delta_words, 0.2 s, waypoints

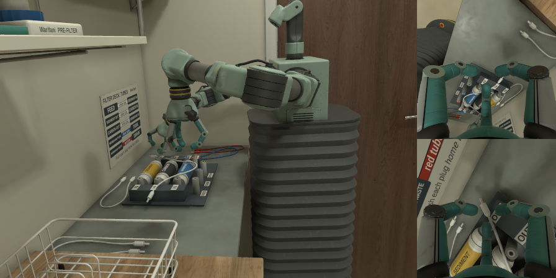R -256 448 1510, -52 79 33, 82 57 -6, 33, tips 0 -24 133, 21 12 133, -21 12 133. L -86 298 975, 0 100 0, -61 0 -79, 32, tips 0 24 133, 21 -12 133, -21 -12 133. Base. Camera 552, -2 27 96, 100 6 0

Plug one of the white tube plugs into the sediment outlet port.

R left 5 down 2 away 2 tipnear 7 cw 10 tipleft 3 close 1t500500500i500500500m500500500 L right 0t500500500i500500500m500500500 B500500500
